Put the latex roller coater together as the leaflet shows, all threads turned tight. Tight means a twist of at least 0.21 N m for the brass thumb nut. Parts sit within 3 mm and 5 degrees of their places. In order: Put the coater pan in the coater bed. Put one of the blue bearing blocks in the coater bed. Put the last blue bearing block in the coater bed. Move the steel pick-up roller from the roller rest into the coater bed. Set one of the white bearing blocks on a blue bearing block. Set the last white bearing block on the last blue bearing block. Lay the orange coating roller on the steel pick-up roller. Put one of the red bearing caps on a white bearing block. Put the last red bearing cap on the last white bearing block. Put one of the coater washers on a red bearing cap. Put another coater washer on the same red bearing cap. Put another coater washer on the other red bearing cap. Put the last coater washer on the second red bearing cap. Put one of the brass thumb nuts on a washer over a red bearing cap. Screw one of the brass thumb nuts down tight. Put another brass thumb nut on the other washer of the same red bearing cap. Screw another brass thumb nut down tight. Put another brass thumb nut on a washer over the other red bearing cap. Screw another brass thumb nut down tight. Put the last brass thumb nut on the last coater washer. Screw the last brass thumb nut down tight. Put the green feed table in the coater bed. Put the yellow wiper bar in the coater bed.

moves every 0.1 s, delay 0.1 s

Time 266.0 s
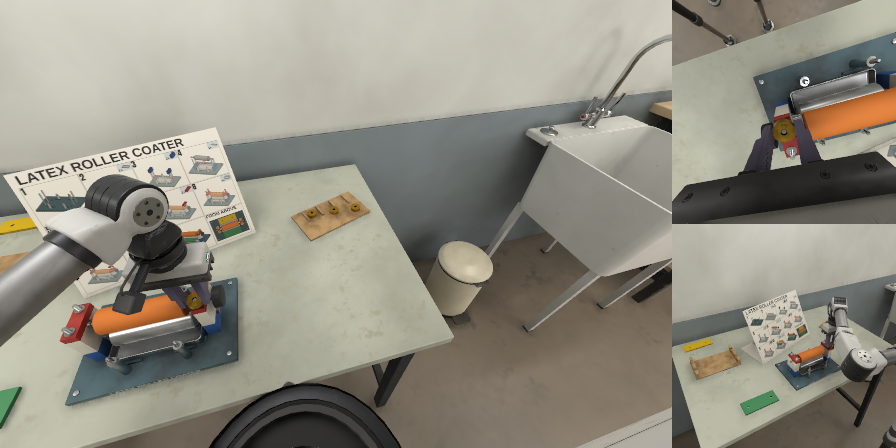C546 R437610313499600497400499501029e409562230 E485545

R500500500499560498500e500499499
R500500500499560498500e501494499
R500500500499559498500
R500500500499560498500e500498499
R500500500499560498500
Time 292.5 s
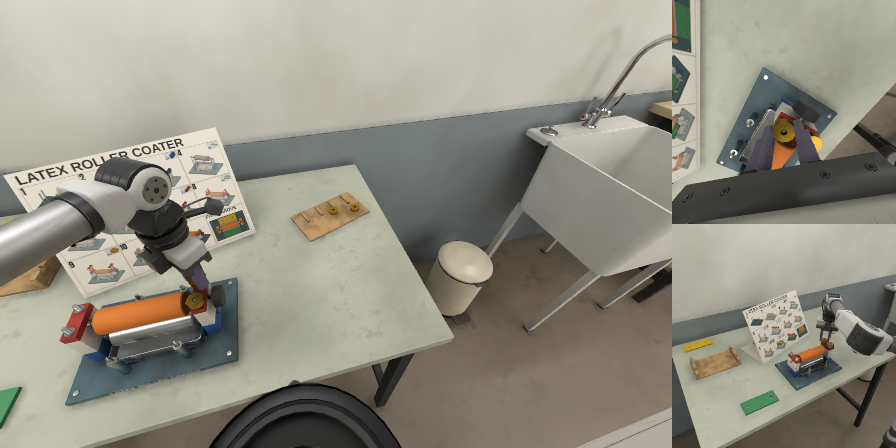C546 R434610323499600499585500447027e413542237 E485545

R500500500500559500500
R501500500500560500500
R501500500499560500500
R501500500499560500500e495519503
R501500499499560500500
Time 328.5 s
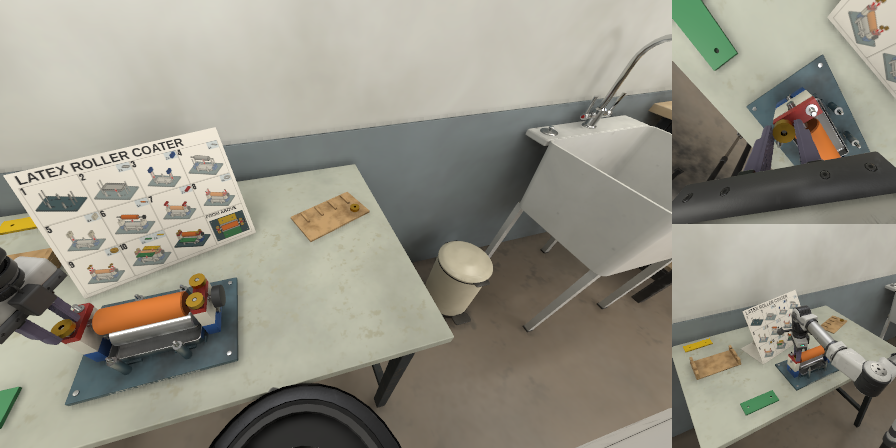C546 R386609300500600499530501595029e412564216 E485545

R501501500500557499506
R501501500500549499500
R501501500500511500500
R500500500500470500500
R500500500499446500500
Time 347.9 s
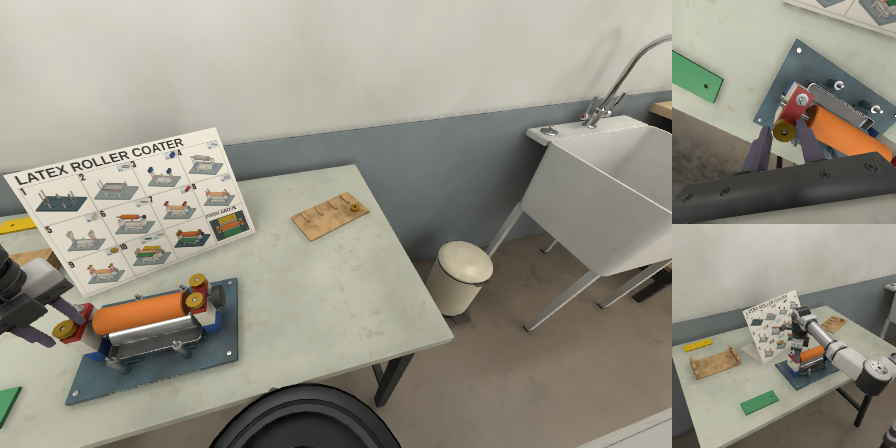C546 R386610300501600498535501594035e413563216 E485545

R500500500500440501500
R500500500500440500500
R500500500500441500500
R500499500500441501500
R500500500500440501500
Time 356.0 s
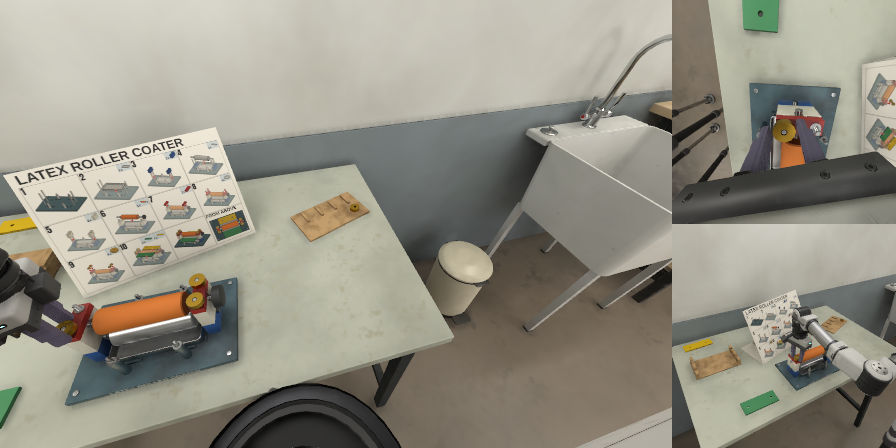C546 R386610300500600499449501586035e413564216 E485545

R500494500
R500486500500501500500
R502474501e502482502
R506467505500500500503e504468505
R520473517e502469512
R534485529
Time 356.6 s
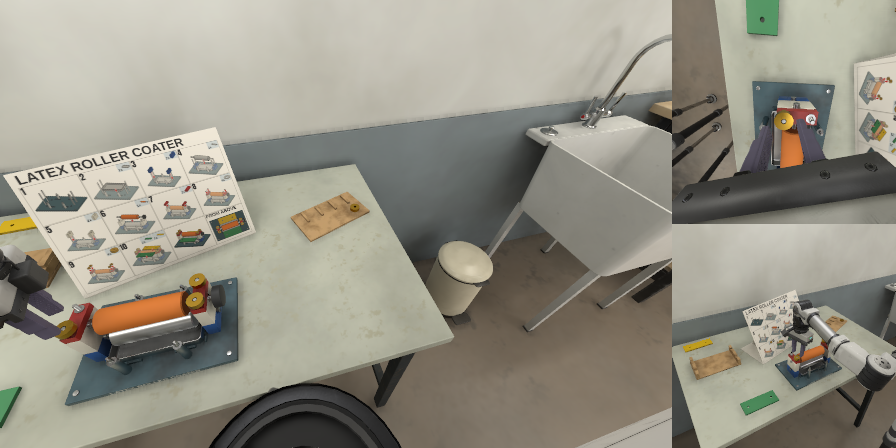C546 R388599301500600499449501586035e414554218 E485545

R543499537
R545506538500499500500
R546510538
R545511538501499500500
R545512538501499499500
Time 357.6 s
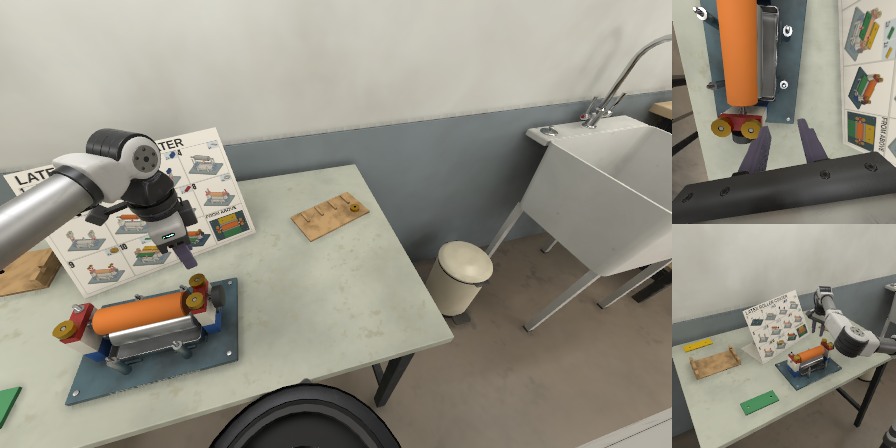C546 R432606338500600499447501585038e409550255 E485545

R545511537501499500500
R545511537
R545511538
R545511538500499499500
R545512537
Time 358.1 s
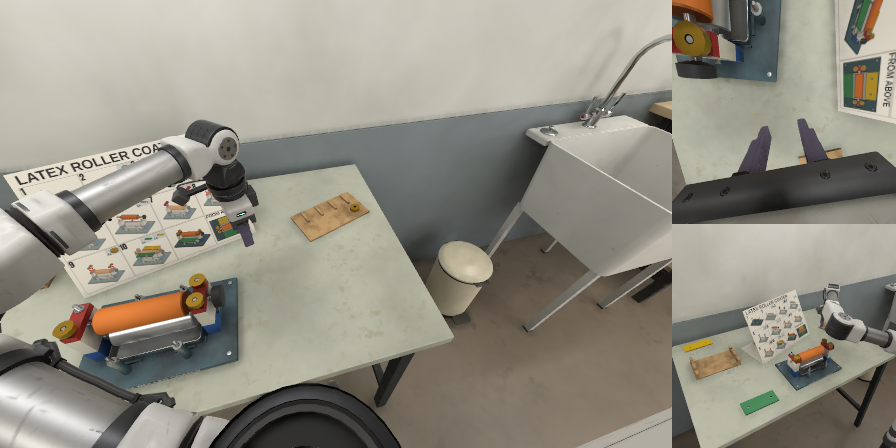C546 R455611357500600499446500584038e415551280 E485545

R544512537501499500500
R544511537501499500500
R545511537
R545511537
R545511537501499500500
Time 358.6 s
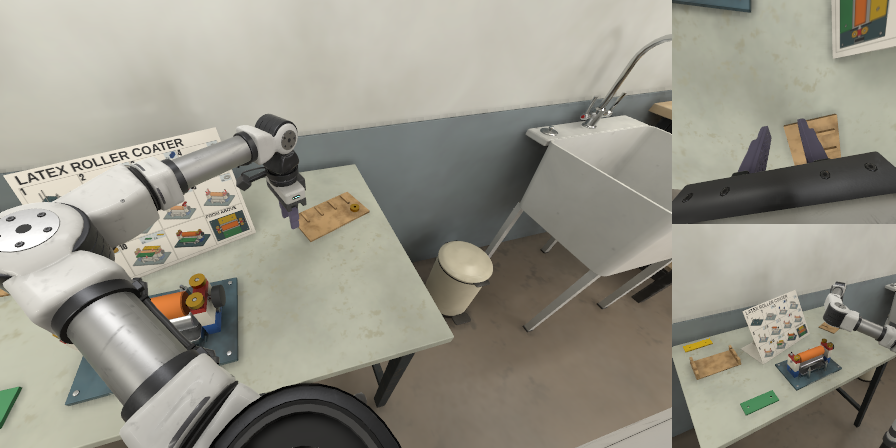C546 R477617376500600499445501583038e429554305 E485545

R544511537
R545511537
R545512537
R544511537501499500500
R542511535
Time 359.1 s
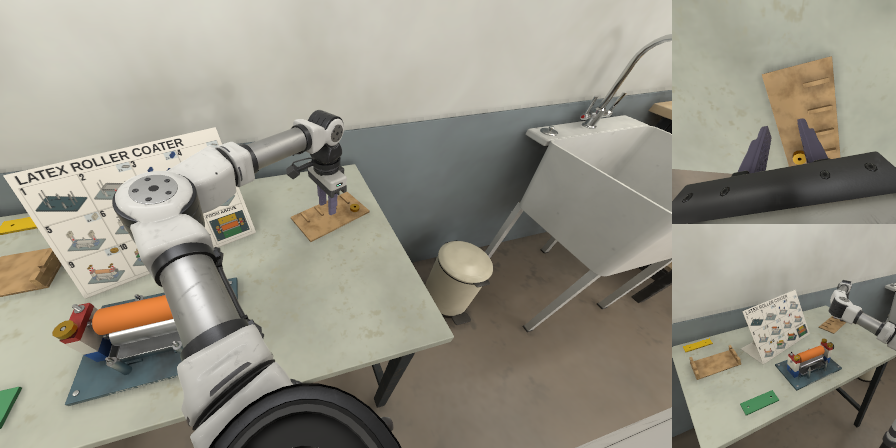C546 R500623395500600499444500583038e450560324 E485545

R538510533
R530508526
R521505518500499500500
R510502509
hold
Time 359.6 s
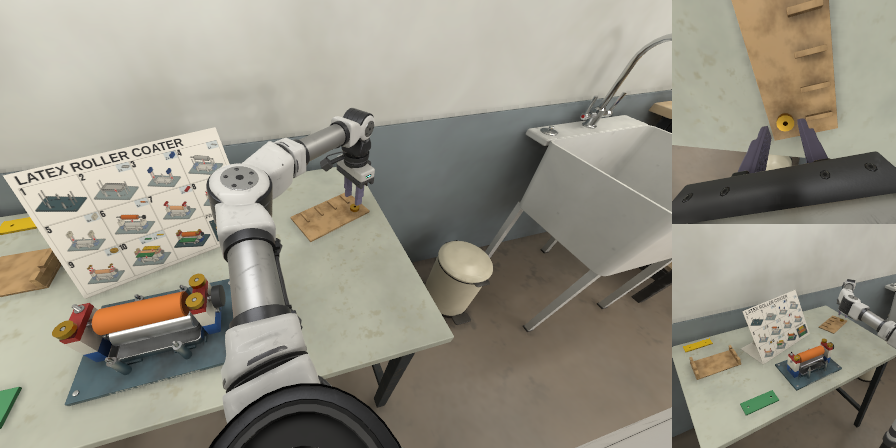C546 R516627408500600499442500582038e468564333 E485545

hold
hold
R500513500
R500525500501501500500
R500528499
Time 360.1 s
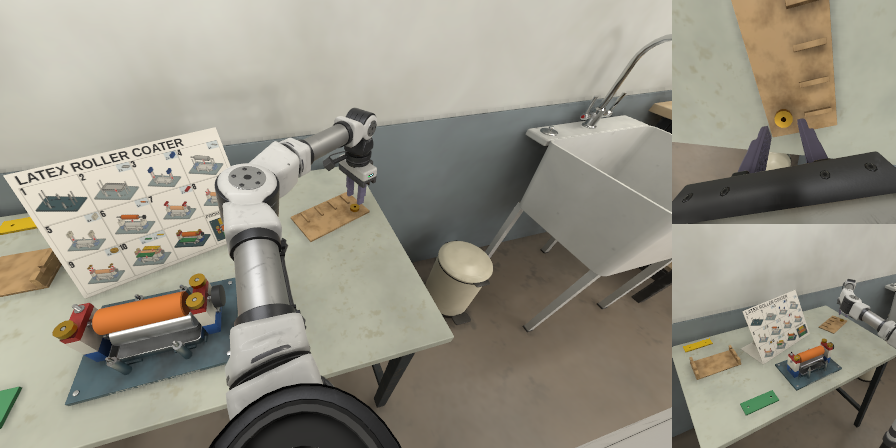C545 R516630408500600500442500582038e467566333 E485545

R500520500
R501511500
hold
R500500500
R499499499500500500478
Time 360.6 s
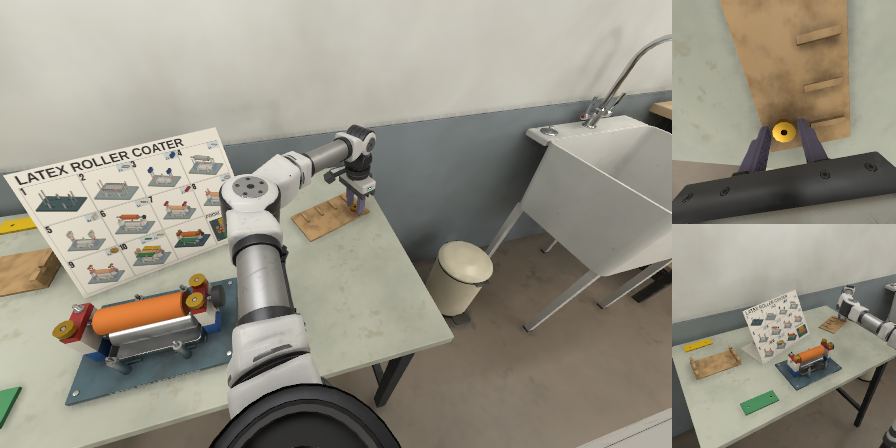C546 R516638408500600500443500582038e467569333 E485545

hold
R500500500
hold
hold
hold
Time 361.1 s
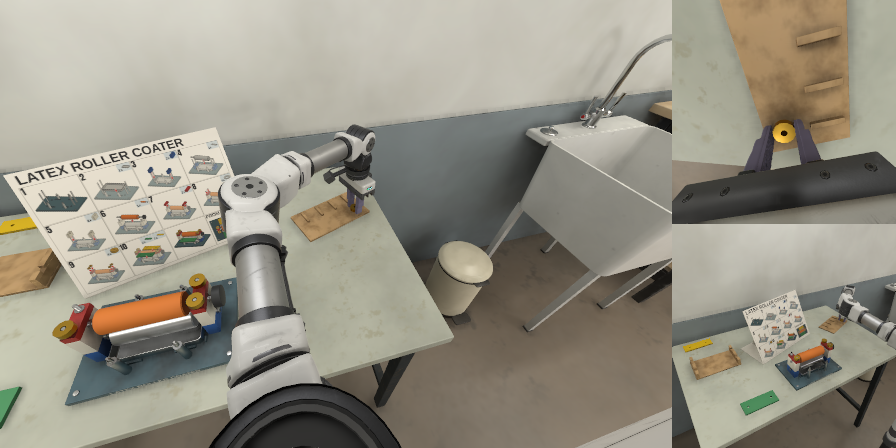C546 R516637408500600500443500582029e467569333 E485545

R492492494
R484484488500497500500
R475482483500485500500
R471486479499471499500
R464489474500462499500
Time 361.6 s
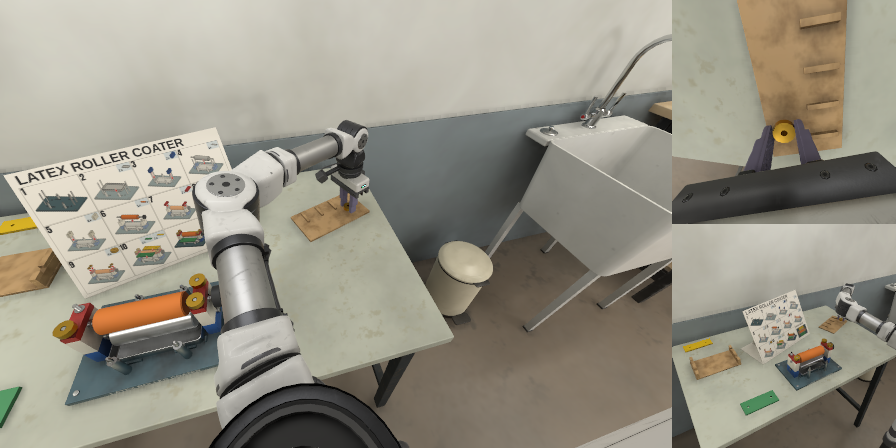C546 R508632402500600500428500569029e456564328 E485545

R459489470500460500500
R456488468500461500500
R455488467499462499500
R454488467499462499500
R454488467499462500500
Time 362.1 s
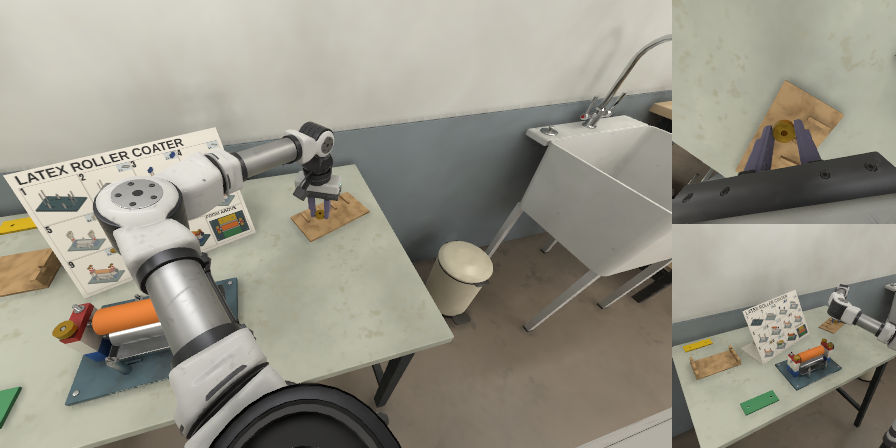C546 R486626386500600501400500508029e435556312 E485545

R454488467500462500500
R454489467500462500500
R454489466499462500500
R454488467499462500500
R454488467500462500500
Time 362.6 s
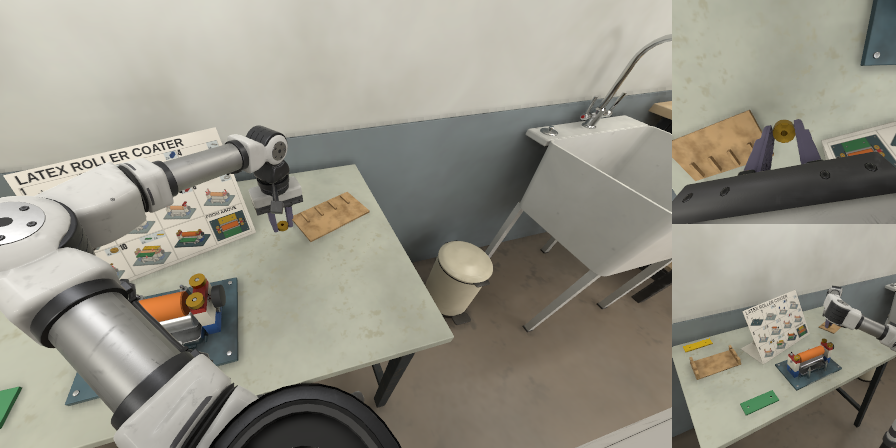C546 R462620369500600500417500445029e421547290 E485545

R454489466500462500500e479498453
R454488466500462499500e481502453
R454489466499462499500e485500454
R454488467499462500500e488502455
R455489466499462500500e490503456
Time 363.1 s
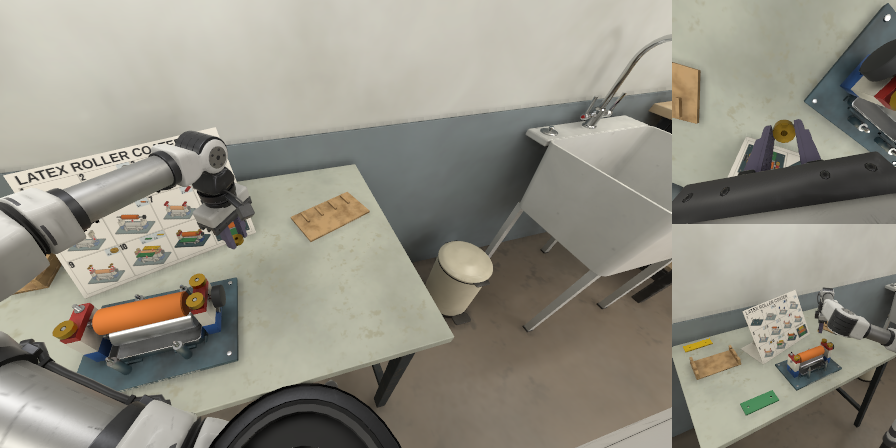C546 R439614352500600500469500405029e413546266 E485545

R454489466500462500500e495497457
R454488466500462500500e499492458
R454488466500462500500e498502461
R454489467500462500500e498506463
R454490467499462500500
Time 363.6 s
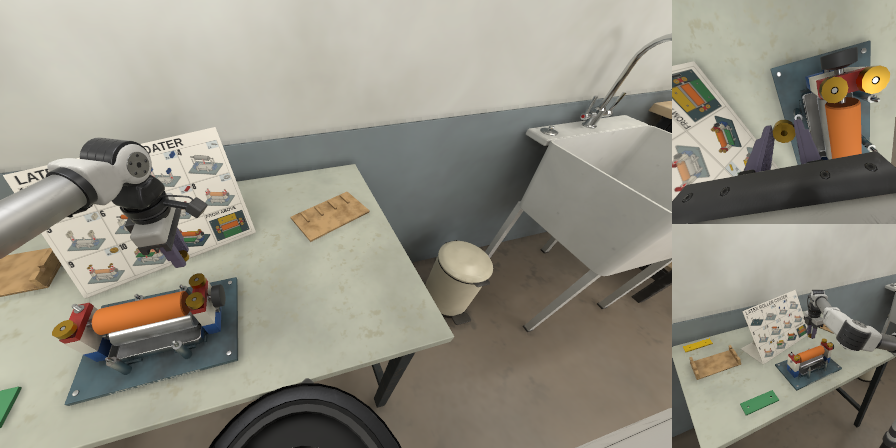C546 R416608335500600500535500406029e410546245 E485545

R454489466499462500500
R455488466500462500500
R455488466500463500500
R456489468500465500500e504501478
R460490470499467500500e501509481
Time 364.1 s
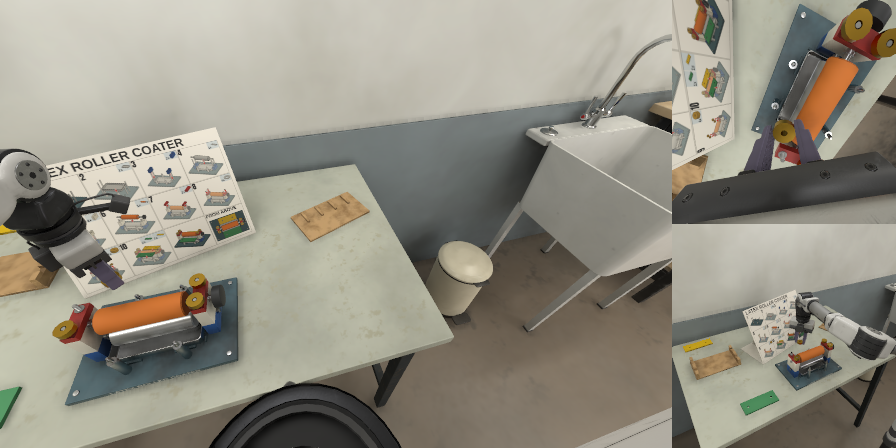C546 R393603318500600500585499448029e413543230 E485545

R469493477500474500500e500508487
R478495484500482500500
R489500492500491500500
R496505497
R500508500
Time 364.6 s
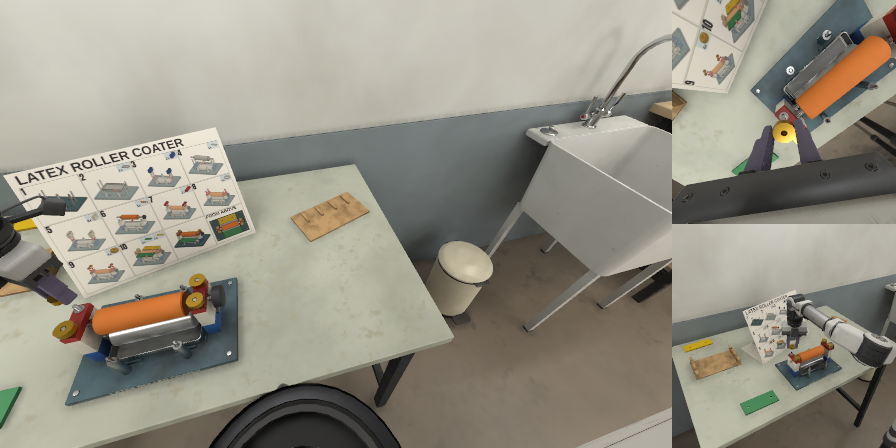C546 R383602311501600500597499474029e414545226 E485545

R501507501
R501505500
R500503500
hold
hold
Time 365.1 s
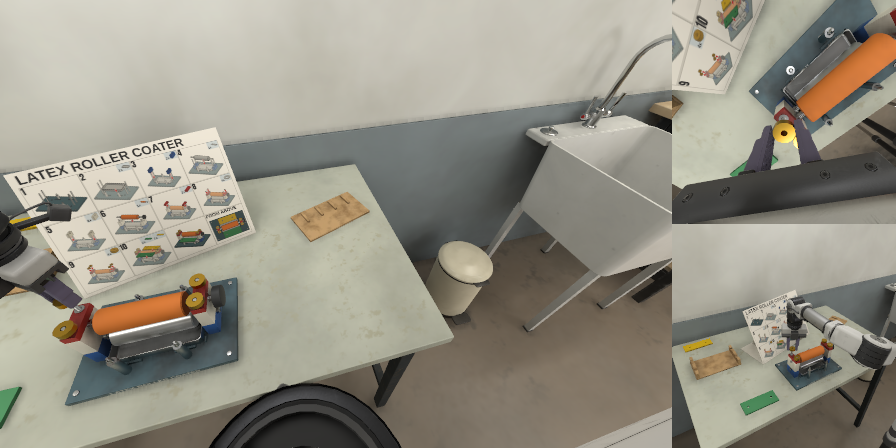C546 R383604311501600500596499474029e413546226 E485545

hold
R500501501
R501504501499500500500
R501506501
R500506500
R500506500
R500506500
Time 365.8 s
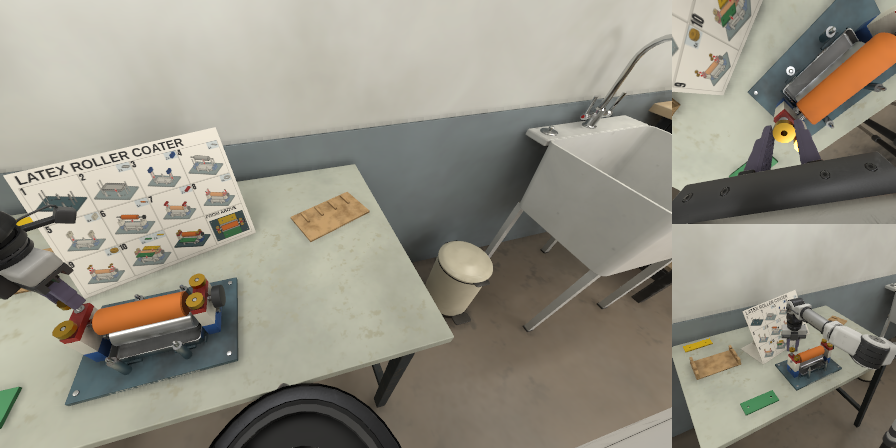C546 R384606311501600499596499474029e413547227 E485545

R500506500
R500506500
R500506499
R500504500
R500500500
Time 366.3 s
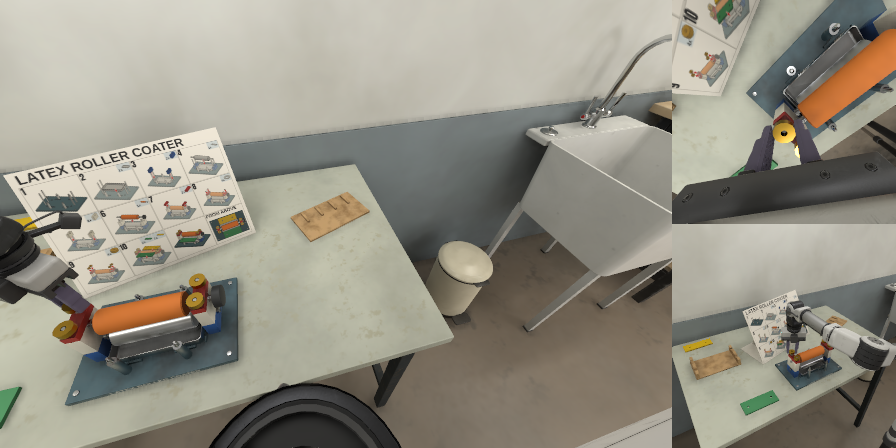C546 R384609311501600499596499474028e413548227 E485545

hold
hold
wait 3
R500500500500522500500
R500500500500544500500
R500501500500556500500
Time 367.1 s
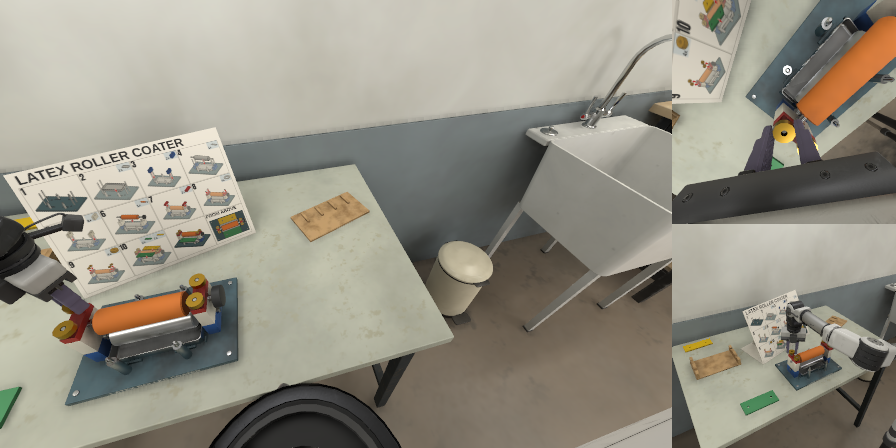C546 R384609311501600499585499447028e412550226 E485545

R500501500500556500500
R500501500500556500500
R500501500500557500500
R500501500500557499500
R499501501500557499500e497513500
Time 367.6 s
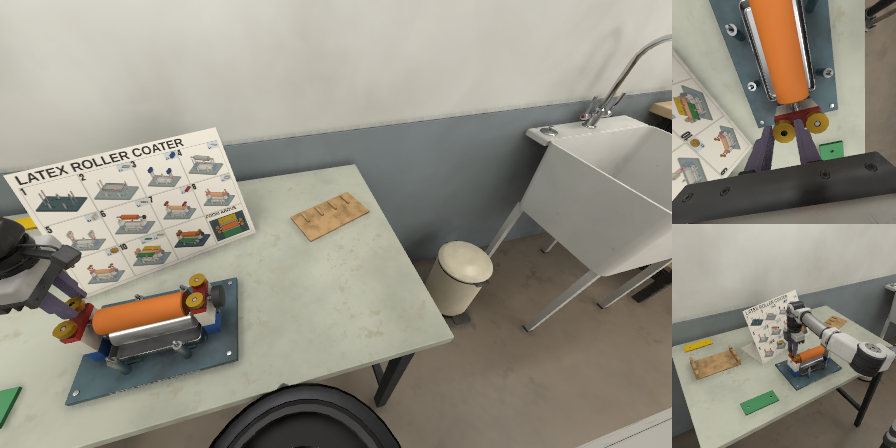C545 R384609311500600499503499400028e411554226 E485545

R499501501500557500500
R499501501500557500500
R500501501500557500500
R500501502500557500500
R500501502501557500500
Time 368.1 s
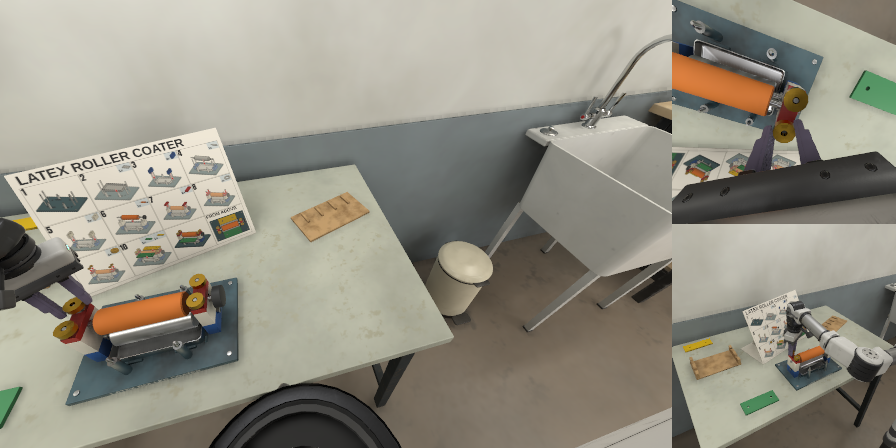C545 R384609311500600498418499443028e410559226 E485545

R500501502501557499500
R500501502500557499500
R500501502500557499500e498509503
R501501502500557499500
R501501502501557499500
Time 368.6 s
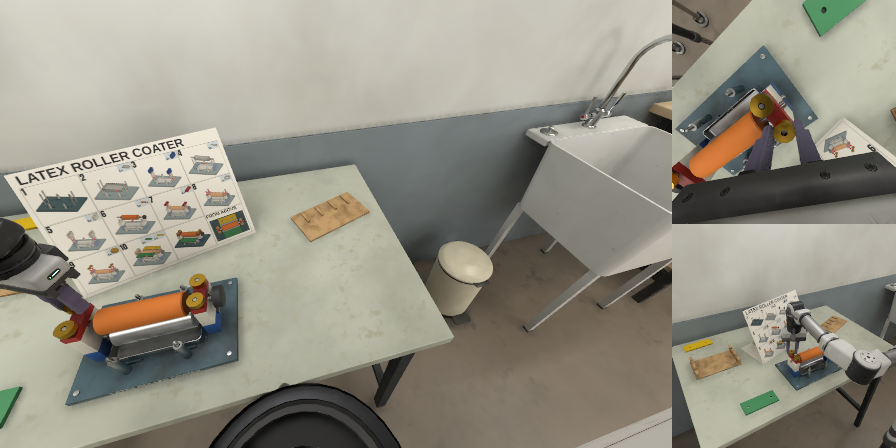C545 R383609310500600498407500537028e409563226 E485545

R501501502500557499500
R502501502500557499500
R502501502500557499500
R502501501500557499500
R502501501500557499500e500497501
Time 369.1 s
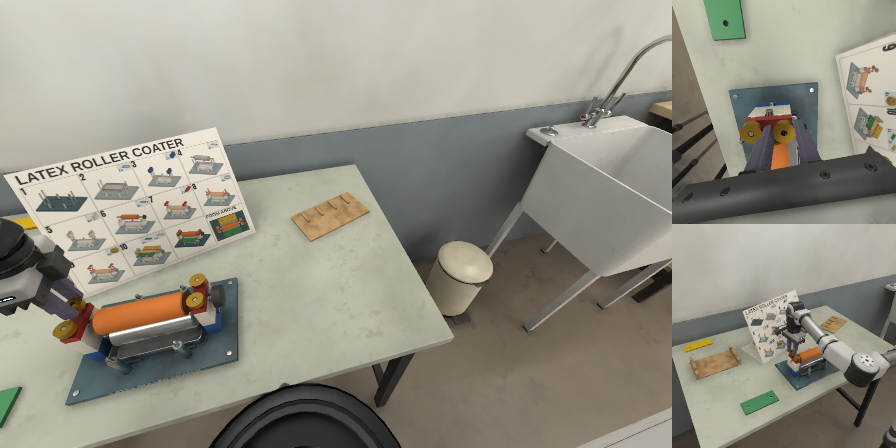C545 R383609311499600499480501598028e409565226 E485545

R502501501499557499500e501492500
R502501501499557499500
R502501501499557499510
R502501500499557499505
R502501500499550499500
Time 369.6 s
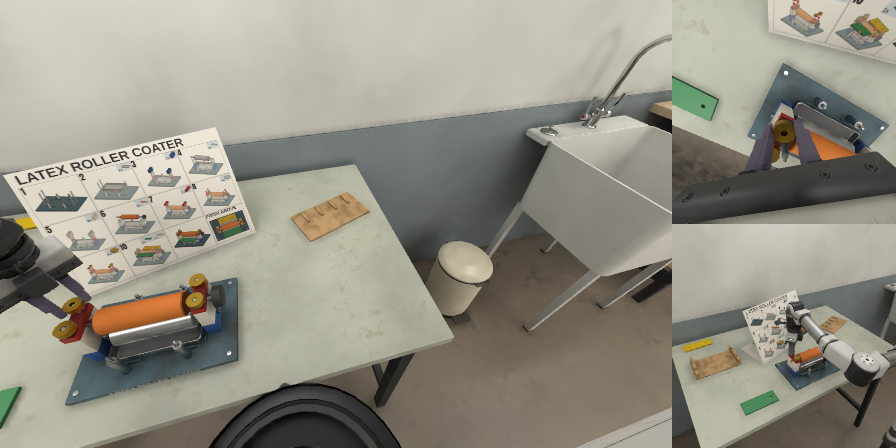C546 R383609311500600499564501577028e409564226 E485545

R502501500500512499500
R501501500500470500500
R500500500500446500500
R500500500500441500500
R500500500500440500500
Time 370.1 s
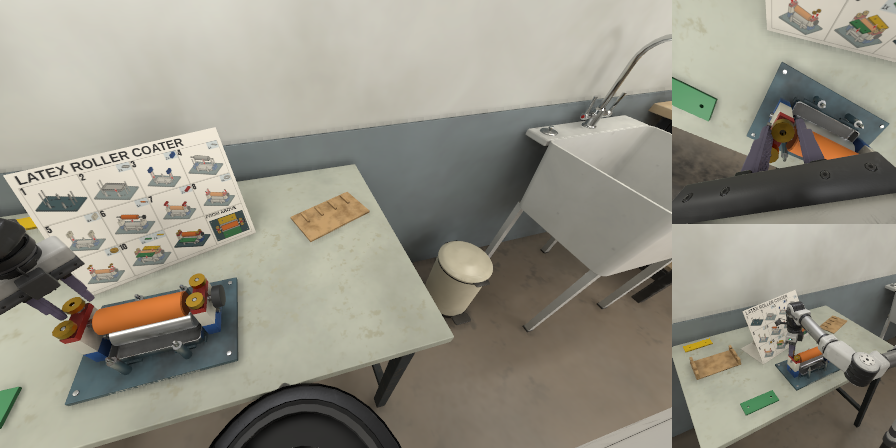C546 R384609311501600499538500592033e409563226 E485545

R500500500500440501500
R500499500500440500500
R500500500500440500500
R499500499500440500500
R499500499500441501500
